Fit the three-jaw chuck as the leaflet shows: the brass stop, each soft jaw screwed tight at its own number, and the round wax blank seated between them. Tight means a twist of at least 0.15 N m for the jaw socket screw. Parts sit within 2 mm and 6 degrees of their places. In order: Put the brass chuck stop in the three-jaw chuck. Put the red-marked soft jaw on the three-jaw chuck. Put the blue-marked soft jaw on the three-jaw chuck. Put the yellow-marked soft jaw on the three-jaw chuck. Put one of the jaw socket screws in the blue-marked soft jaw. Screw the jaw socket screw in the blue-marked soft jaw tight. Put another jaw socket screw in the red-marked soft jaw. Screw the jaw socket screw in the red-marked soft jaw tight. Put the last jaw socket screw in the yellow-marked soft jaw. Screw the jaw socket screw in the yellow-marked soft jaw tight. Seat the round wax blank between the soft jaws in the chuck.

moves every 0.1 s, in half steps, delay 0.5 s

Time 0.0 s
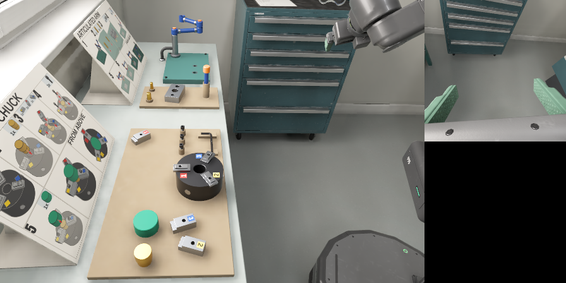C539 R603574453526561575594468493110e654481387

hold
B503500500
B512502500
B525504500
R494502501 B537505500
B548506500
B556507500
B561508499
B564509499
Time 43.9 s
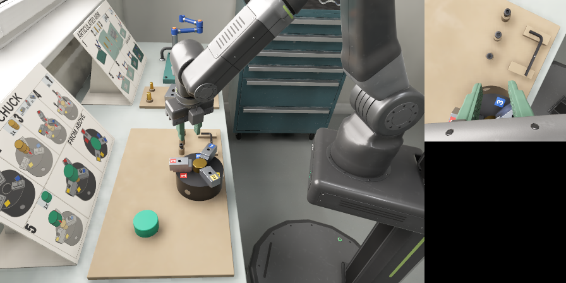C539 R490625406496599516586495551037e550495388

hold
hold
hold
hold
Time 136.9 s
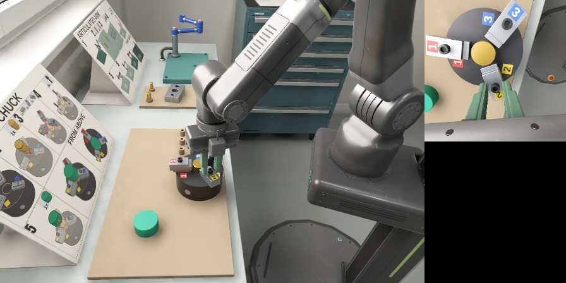C539 R507627373500600500591500541021e559492376

hold
R502500501499500502479
hold
hold
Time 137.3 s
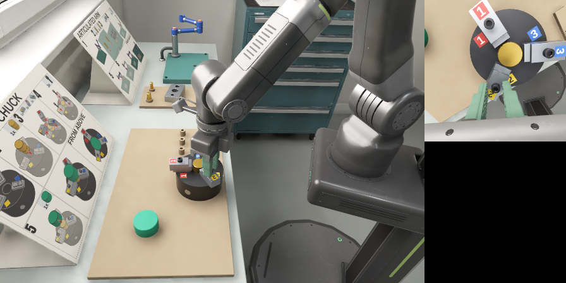C539 R507627373501600500539500592021e559492376

hold
hold
R500498500500500500500
R500498500500508500500
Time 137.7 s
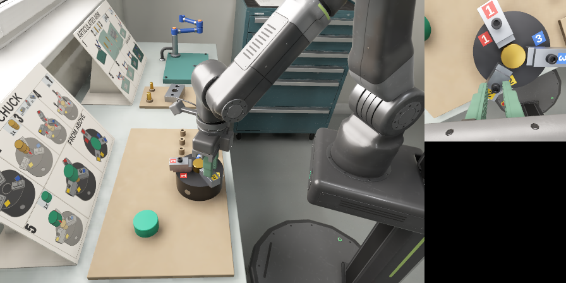C539 R507627373500600500535500594021e559492376

R500498500500546500500
R500498500500586500500
R500498500500606500500
R500498500502610501500
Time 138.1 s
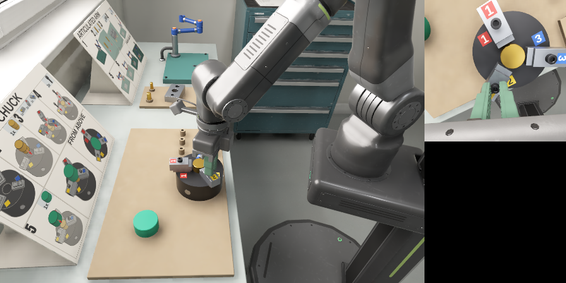C539 R507627373500600500535500594012e559492376

R500498500502612501500
R500498500500612500500
R500498500499610502500
R500498500499610502500
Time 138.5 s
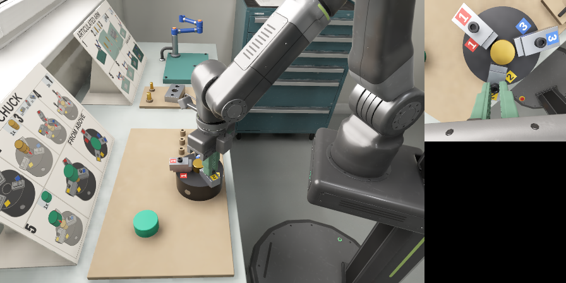C539 R507627373501600500570500571012e559492376

R500498500500612500500
R500498500500610500500
R500498500500610500500
R500498500499610502500
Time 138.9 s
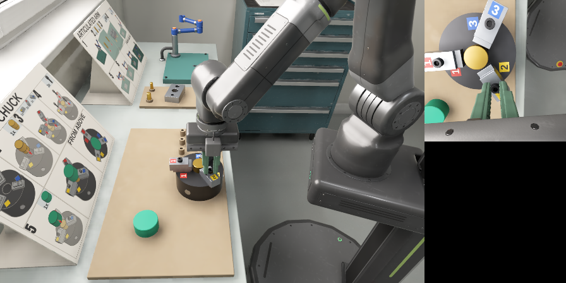C539 R507627373500600500600500498012e559492376

R500498500499610502500
R500498500500610500500
R500498500500610500500
R500498500500610500500
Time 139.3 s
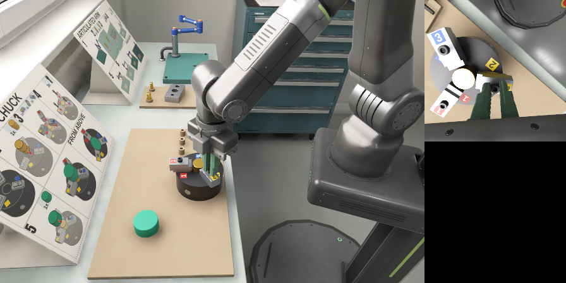C539 R507627373500600500567500426012e559492376

R500498500499610502500
R500498500499610502500
R500498500500610500500
R500498500500610500500
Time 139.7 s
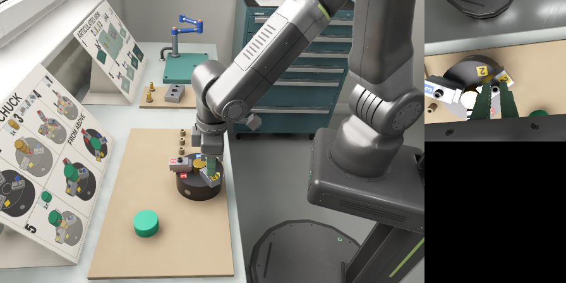C539 R507627373501600500492500400012e559492376

R500498500502610501500
R500498500502610501500
R500498500499610502500
R500498500499610502500
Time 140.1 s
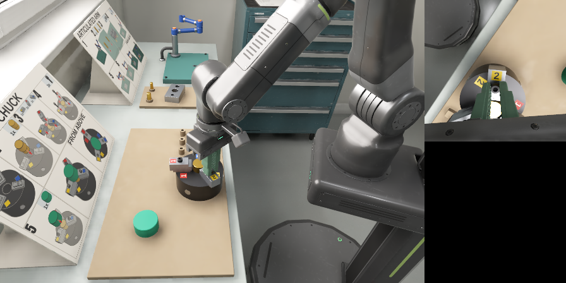C539 R507627373500600500422500437012e559492376

R500500500500610500500
R500500500500604500500
R500498500499566502500
hold
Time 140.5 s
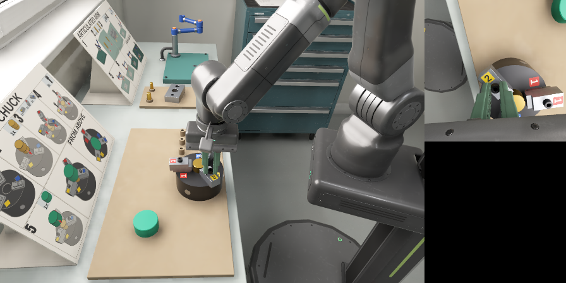C539 R507627373501600500401500514012e559492376

hold
R500498500500500500500
hold
hold
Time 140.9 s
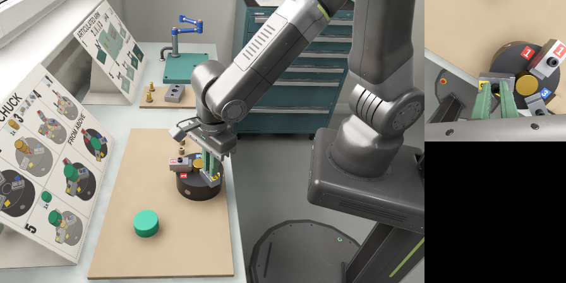C539 R507627373501600500438500578012e558492376

R500498500502498501510
R500498500502498501509
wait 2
R504500501499492502500
R504500501499456502500
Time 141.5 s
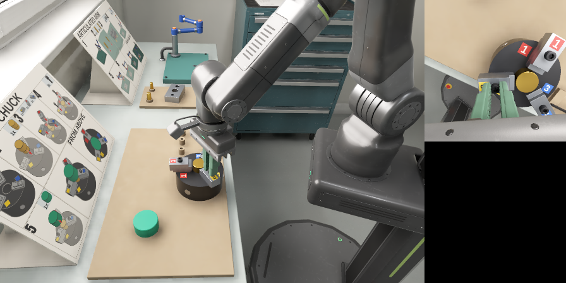C539 R507627373501600500441500581012e559492376

R502500501500414500500
R502498501500394500500
R502498501500392500500
R502498501500392500500
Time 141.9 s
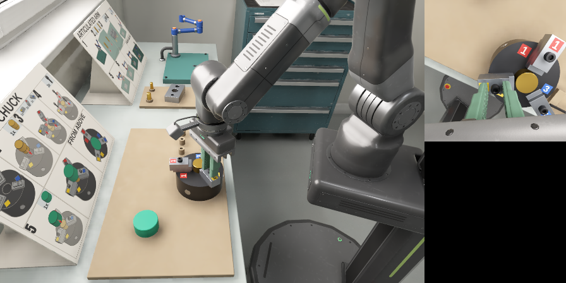C539 R507627373500600501440500580021e559492376

R502500501500390500500
R502500501500390500500
R502500501500392500500
R502498501500392500500
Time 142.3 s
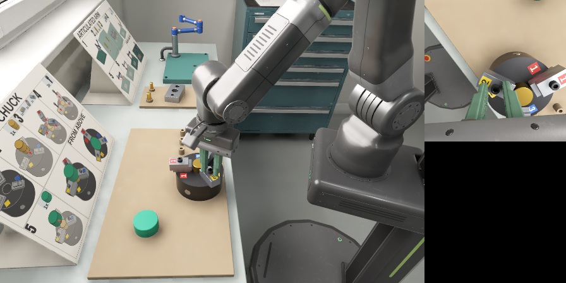C539 R507627373500600500405500531021e559492376

R502498501500392500500
R502498501500390500500
R502500501500390500500
R502500501500392500500
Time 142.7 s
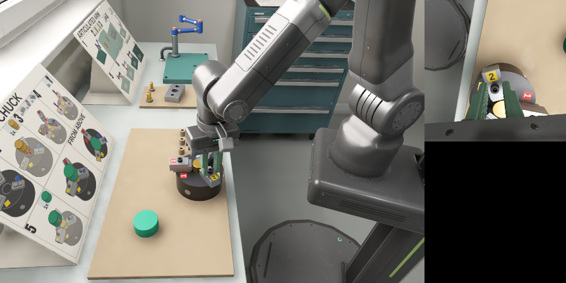C539 R507627373500600500412500453021e559492376

R502498501500392500500
R502498501500390500500
R502498501500390500500
R502500501500392500500
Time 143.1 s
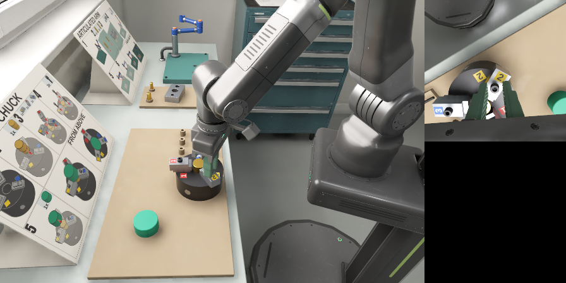C539 R507627373500600500473500404021e559492376

R502500501500392500500
R502498501502392501500
R502498501502390501500
R503498500500390500500
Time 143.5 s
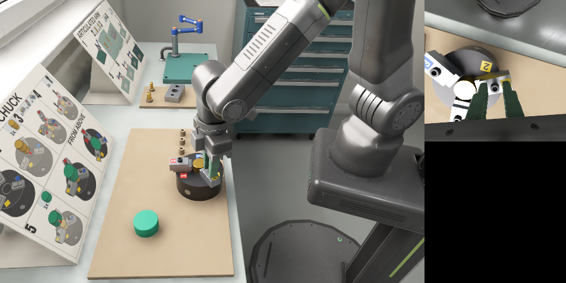C539 R507627373500600500551500414021e559492376

R502500501500392500500
R502498501500392500500
R502498501500390500500
R502498501500390500500
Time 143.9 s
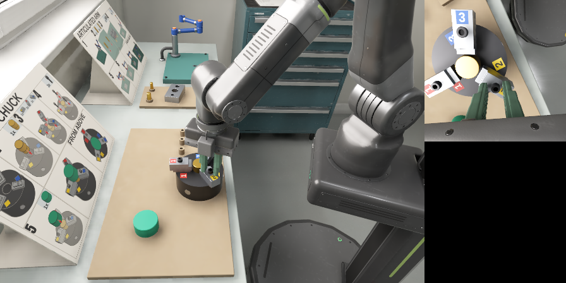C539 R507627373500600500597500476021e559492376

R502500501500398500500
R502500501500436500500
hold
hold
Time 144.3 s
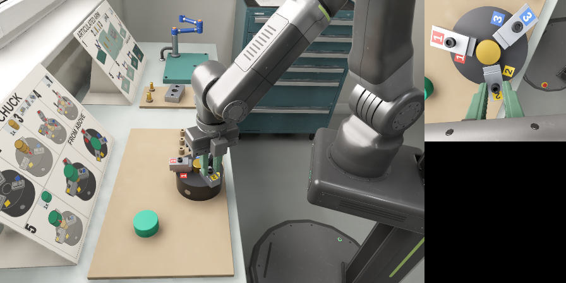C539 R507627373500600500584500554021e559492376

R502498501499500502479
hold
hold
hold
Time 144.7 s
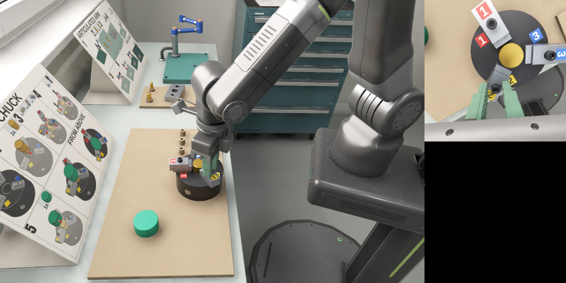C539 R507627373500600501540499591021e559492376

hold
hold
R503500500498508499500
R503500500498544499500
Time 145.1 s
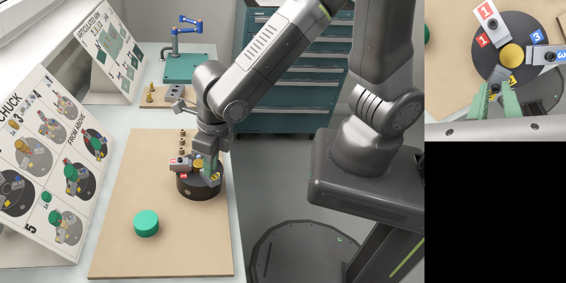C539 R507627373500600500540500592012e559492376

R503500500500586500500
R503500500500606500500
R503500500500610500500
R501500498500610500500
R501500498500610500500
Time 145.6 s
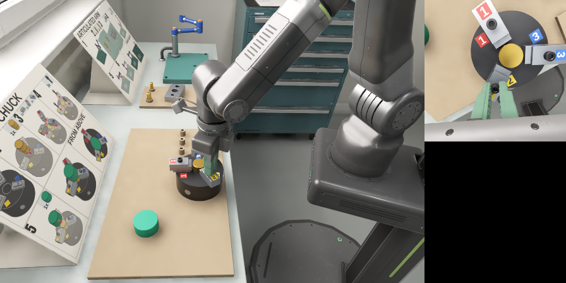C539 R507627373500600500542500591011e559492376

R501500498498610499500
R501500498497610500500
R501500498499608502500
R501500498500608500500
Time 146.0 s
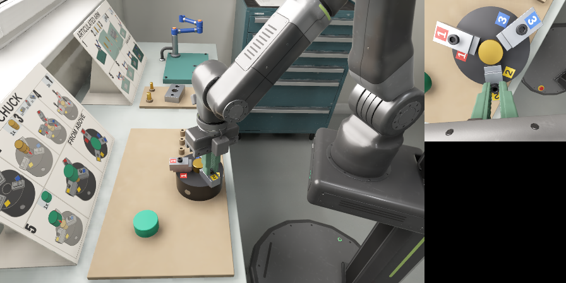C539 R507627373500600500591500542011e559492376

R501500498500610500500
R500500500500610500500
R500500500499610502500
R500500500499610502500
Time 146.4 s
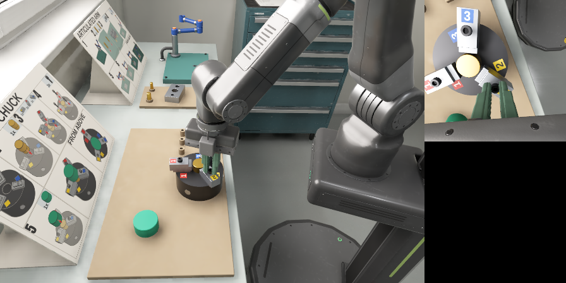C539 R507627373500600500593500464011e559492376

R500500500500610500500
R500502500500610500500
R500502500499608502500
R500502500499608502500
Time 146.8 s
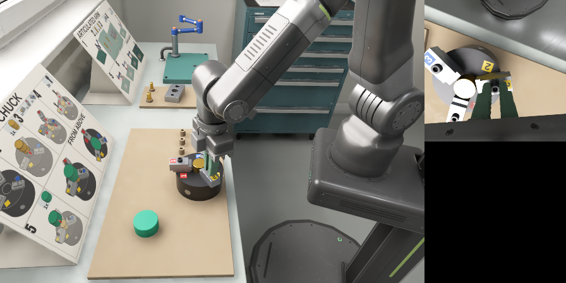C539 R507627373500600501539500408011e559492376

R500502500500610500500
R500502500500610500500
R500502500500608500500
R502502501499608502500
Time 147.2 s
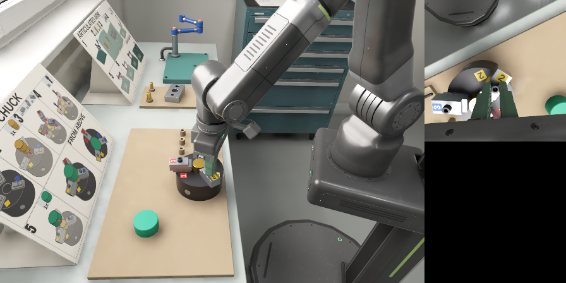C539 R507627373500600500460501408011e559492376

R502502501499610502500
R502502501500610500500
R502502501500608500500
R502502501500602500500
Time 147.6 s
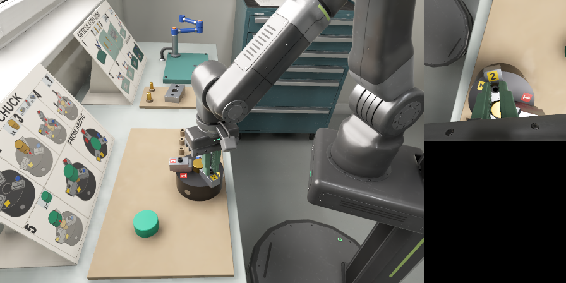C539 R507627373500600500406501466011e559492376

R502502501500564500500
R502502501500524500500
hold
hold
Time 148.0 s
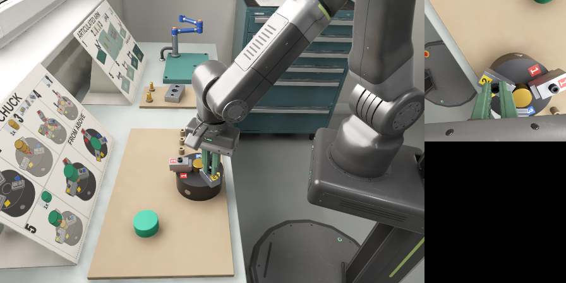C539 R507627373500600500410500544011e559492376

R502500501500500500500
hold
hold
hold
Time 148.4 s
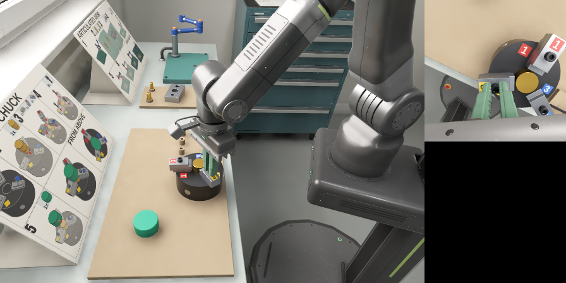C539 R507627373500600500441500581011e559492376

R502500501500500500510
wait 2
R502500501
R502498501500496500500
R502498501500462500500
R503500500500420500500
R503500500500398500500
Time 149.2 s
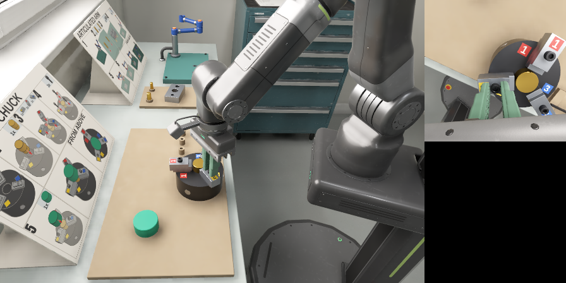C539 R507627373500600500442500581021e559492376

R502500501500392500500
R502500501500390500500
R502500501500390500500
R502498501500392500500
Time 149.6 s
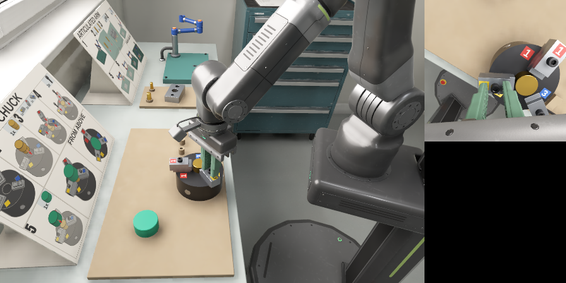C539 R507627373500600500427500569021e559492376

R502498501500392500500
R502498501500392500500
R502500501500390500500
R502500501498390499500
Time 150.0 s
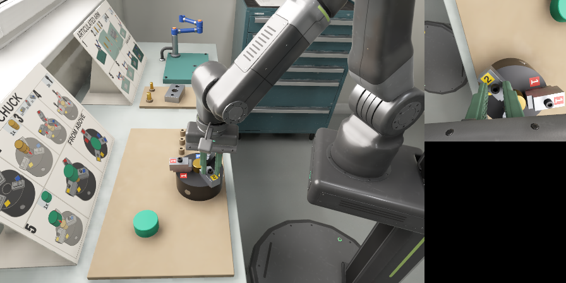C539 R507628373500600500400500496021e558492376

R502500501498392499500
R502498501500392500500
R502498501500390500500
R502498501500390500500
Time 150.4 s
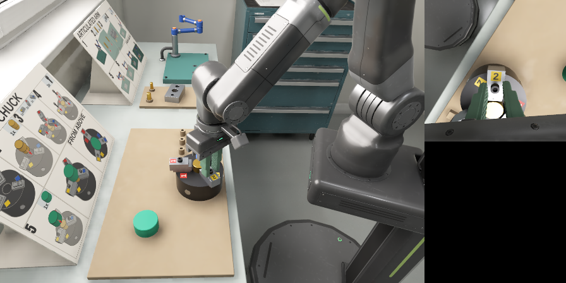C539 R507627373500600500434500425021e559492376

R502500501500392500500
R502498501500392500500
R502498501500392500500
R502498501499390502500
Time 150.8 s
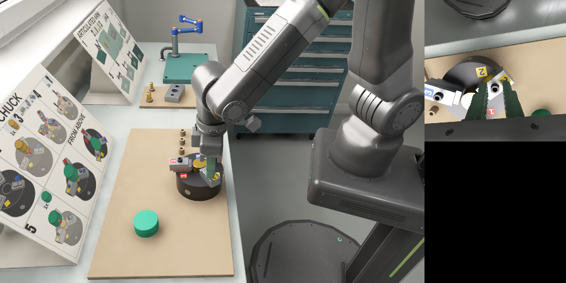C539 R507627373500600500508500400021e558492376

R503500500499390502500
R502500501500392500500
R502500501500392500500
R502498501500392500500
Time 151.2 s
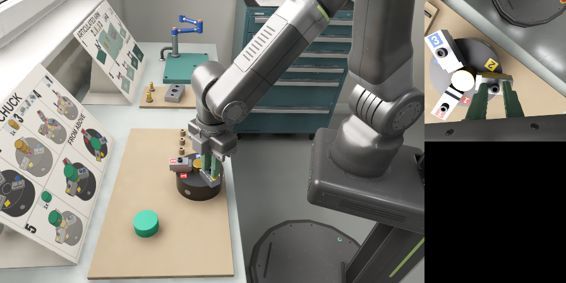C539 R507627373500600500577500437021e558492376

R502498501500390500500
R502498501500390500500
R502500501500394500500
R502498501499428502500
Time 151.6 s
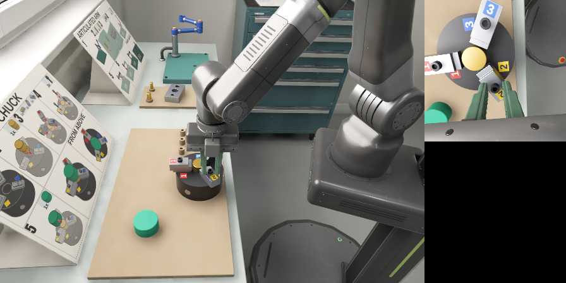C539 R507628373500600500599500512021e558492376

R502498501499470502500
hold
R502500501500500500479
hold
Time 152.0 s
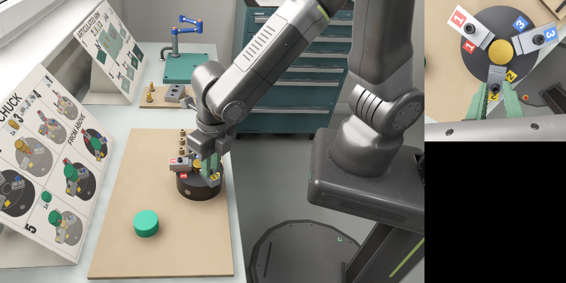C539 R507627373500600500560500580021e558492376

hold
hold
hold
hold
R503498500500504500500
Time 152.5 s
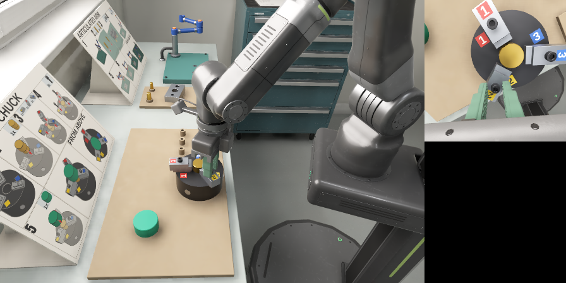C539 R507627373500600500540500592021e559492376

R503498500500536500500
R503498500500578500500
R501498498500602500500
R500498500500610500500
R500498500500610500500
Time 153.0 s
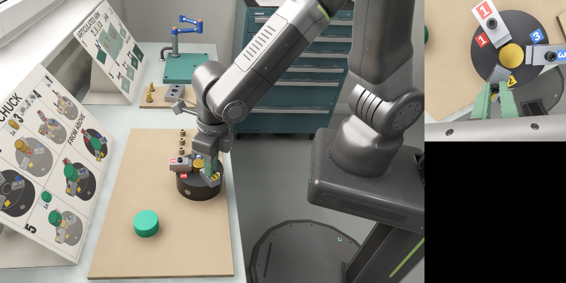C539 R507627373500600500540500591012e558492376

R500498500500610500500
R501498498500610500500
R501498498500610500500
R501498498499610502500
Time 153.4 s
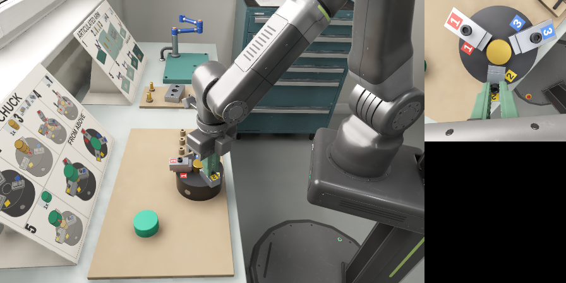C539 R507628373500600500578500563012e559492376

R500498500499608502500
R500498500500608500500
R501498498500610500500
R501498498499610502500
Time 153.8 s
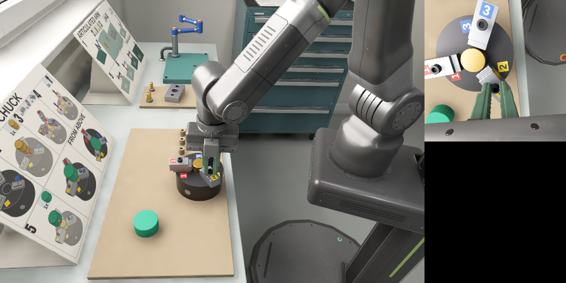C539 R507628373500600500599500487012e558492376

R501500498499608502500
R500500500500608500500
R500500500500610500500
R500500500499610502500
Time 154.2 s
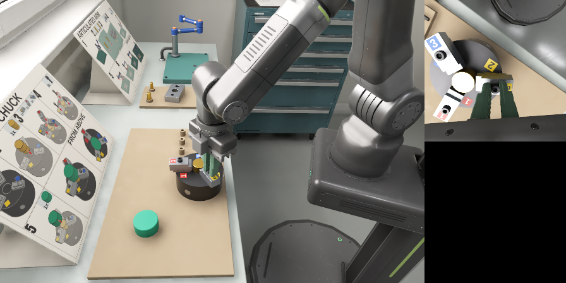C539 R507628373500600500560500420012e558492376

R501500498499608502500
R501500498499608502500
R501500498500608500500
R500500500500610500500
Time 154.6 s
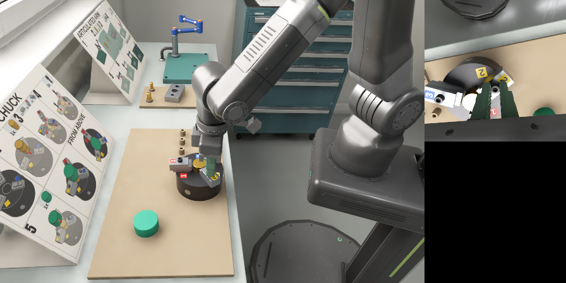C539 R507628373500600500483501401012e558492376

R500500500499610502500
R500500500499608502500
R500500500499608502500
R500500500500610500500
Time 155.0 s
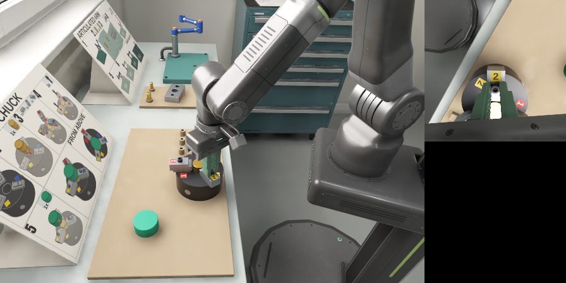C539 R507628373500600500417500444012e558492376

R500500500500606500500
R500500500500572500500
R500498500499530502500
hold
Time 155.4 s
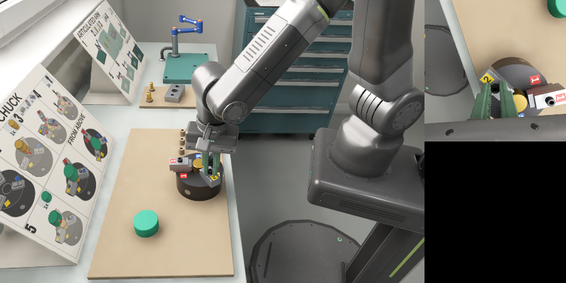C539 R507628373500600500402500521012e558492376

hold
R500498500500500500510
hold
hold
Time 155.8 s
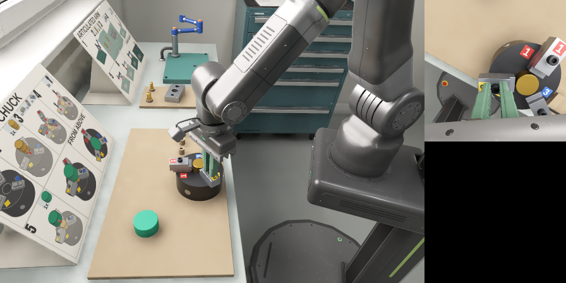C539 R507628373501600500439500579012e558492376

hold
R503500500
hold
R503500502500482500500
R502498501500440500500
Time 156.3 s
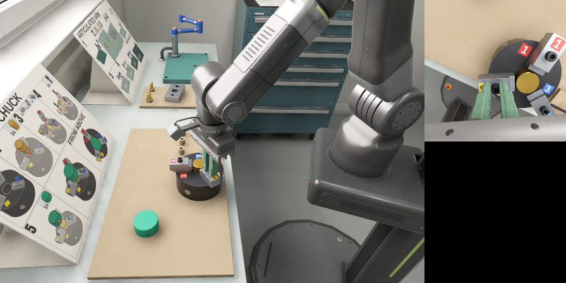C539 R507628373501600500441500581012e558492376

R502498501500402500500
R502498501499388502500
R502500501499388502500
R502500501500388500500
